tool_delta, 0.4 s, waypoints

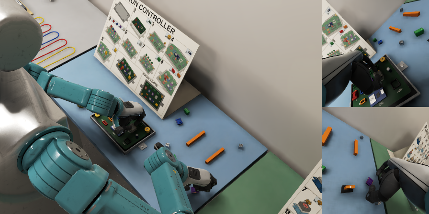R 120 1096 558, 3 100 0, 100 -3 6, 22, tips 17 21 107, 17 73 108, 6 43 74. L -82 1090 790, -2 100 -1, -74 -2 -67, 4, tips 18 -32 108, 19 -57 108, 7 -45 63. Base. Camera 1917, 1 78 63, 100 -1 0

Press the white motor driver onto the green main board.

R500500500500500500501t500500500i500500500m500500499 L499499500500500499496t500493495i501509495m500500500 B500500500
